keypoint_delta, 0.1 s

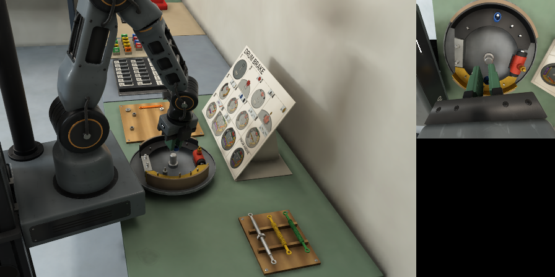R -55 687 988, -15 96 22, 81 0 58, 14. Base. Camera 807, 4 56 83, 100 -7 0

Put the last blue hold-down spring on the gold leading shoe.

R513507450507500502495500493 B500500500
